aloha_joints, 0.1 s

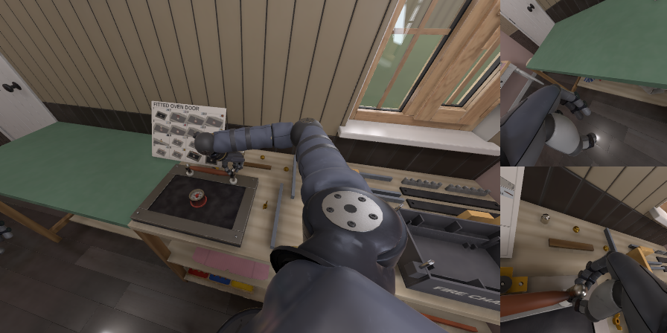R joints 76 60 -87 100 56 -110 136, 494 -426 102, 1 0 -100, -16 -99 0, 17, tips 14 28 124, 24 61 126, 6 60 125, -10 43 56, -22 42 51. L joints 74 29 -64 61 59 -63 16, 738 207 153, 0 0 -100, -97 22 0, 29, tips 15 -24 125, 24 -69 125, 6 -69 126, -10 -40 66, -21 -39 60. Torso joints 662. Base. Head -51 42. Camera 103 -64 600, 47 -57 -67, -77 -63 0
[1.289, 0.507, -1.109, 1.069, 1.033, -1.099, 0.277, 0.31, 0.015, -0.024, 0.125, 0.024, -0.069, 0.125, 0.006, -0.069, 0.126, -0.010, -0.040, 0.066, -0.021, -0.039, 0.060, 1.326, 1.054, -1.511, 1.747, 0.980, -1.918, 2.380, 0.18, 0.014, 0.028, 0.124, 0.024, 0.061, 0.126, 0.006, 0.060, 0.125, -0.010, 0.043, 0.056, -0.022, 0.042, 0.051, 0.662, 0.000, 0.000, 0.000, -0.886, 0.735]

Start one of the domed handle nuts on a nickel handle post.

[1.290, 0.505, -1.109, 1.065, 1.033, -1.098, 0.276, 0.31, 0.015, -0.024, 0.125, 0.024, -0.069, 0.125, 0.006, -0.069, 0.126, -0.010, -0.040, 0.065, -0.021, -0.039, 0.059, 1.327, 1.050, -1.510, 1.738, 0.985, -1.919, 2.374, 0.04, 0.014, 0.027, 0.124, 0.024, 0.062, 0.126, 0.006, 0.060, 0.124, -0.010, 0.043, 0.055, -0.021, 0.041, 0.051, 0.662, 0.000, 0.000, 0.000, -0.885, 0.735]
